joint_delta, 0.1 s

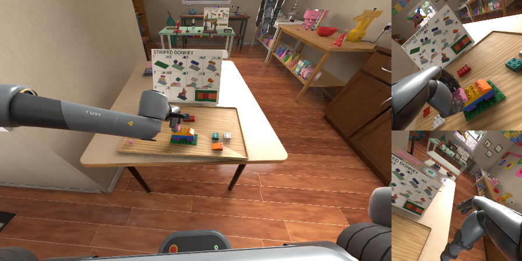R joints 109 65 -66 62 -102 95 -145, 641 -242 1154, 0 0 -100, 95 -30 0, 96, tips 17 -13 122, 29 106 123, 6 107 125, -18 107 121. L joints 101 67 -106 130 49 -56 95, 538 65 819, 3 -2 -100, -99 13 -3, 25, tips 16 -25 123, 25 -67 124, 6 -67 124, -14 -43 56. Torso joints 469. Base. Camera 126 -4 1224, 69 -3 -73, -5 -100 0

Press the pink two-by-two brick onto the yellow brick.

R501497499494499500497500t500500500 L498499498500505500498485t504471490i499515496m500513496r500500500 T499 B500500500
